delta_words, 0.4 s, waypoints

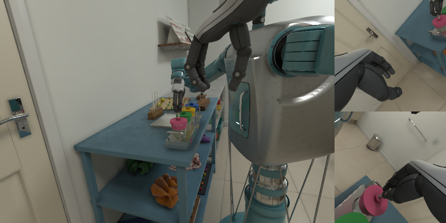R 36 213 752, -7 99 -12, -20 -13 -97, 0, tips 16 41 125, 21 53 125, 4 55 126. L 88 47 318, 0 100 0, 86 0 -51, 34, tips 15 -22 124, 21 -71 125, 5 -72 126. Base. Camera 378, -2 28 96, 100 7 0

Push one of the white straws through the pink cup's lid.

R up 19 away 2 tipaway 0 open 5t500496500i500503500m500504500 L right 0 close 1t500500500i500500501m500500500 B500500500
